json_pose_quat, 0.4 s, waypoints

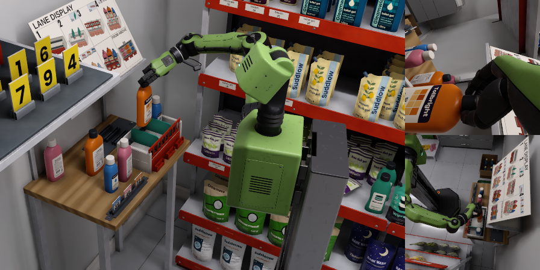R 523 -516 1178, 69 0 -72, 22 95 22, 26, tips 16 25 124, 24 65 125, 6 67 125, -10 43 56. Base. Camera 57 1075 2125, 12 -81 -58, -98 -19 7
{"arm": {"position": [0.523, -0.516, 1.178], "rotation": [0.370, 0.145, 0.916, 0.060], "gripper": 0.026, "thumb": [0.016, 0.025, 0.124], "index": [0.024, 0.065, 0.125], "middle": [0.006, 0.067, 0.125], "ring": [-0.010, 0.043, 0.056]}, "base": [0.000, 0.000, 0.000]}

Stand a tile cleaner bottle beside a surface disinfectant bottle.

{"arm": {"position": [0.525, -0.537, 1.163], "rotation": [0.373, 0.189, 0.908, 0.040], "gripper": 0.011, "thumb": [0.016, 0.042, 0.120], "index": [0.023, 0.057, 0.123], "middle": [0.006, 0.060, 0.122]}}
